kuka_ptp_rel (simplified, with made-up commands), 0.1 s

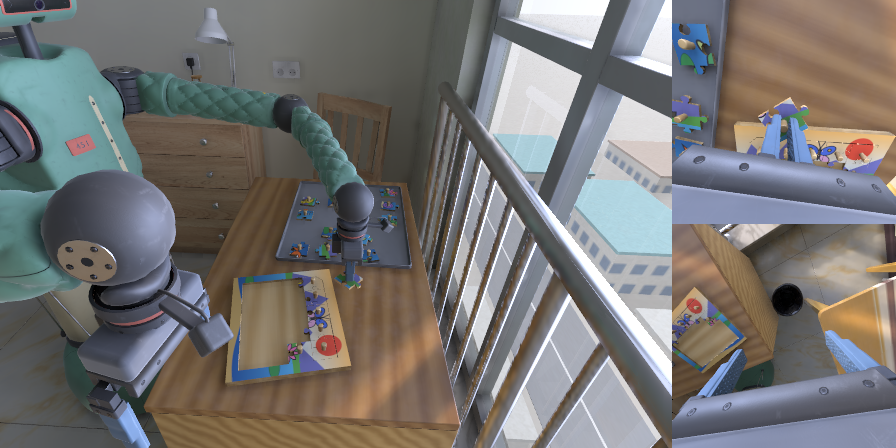R joints 107 63 -95 81 -84 101 -162, 828 -595 325, 0 0 -100, 0 -100 0, 110. L joints 86 12 -92 69 -93 86 -106, 913 -91 72, 0 0 -100, 28 -96 0, 10. Torso joints 562. Base. Camera 1053 -780 702, -21 80 -56, 96 26 2

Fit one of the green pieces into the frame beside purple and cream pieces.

L: PTP_REL {A1 0.02, A2 -1.72, A3 -0.17, A4 -0.07, A5 -0.06, A6 0.08, A7 -3.40}
L: GRIP(0.5)
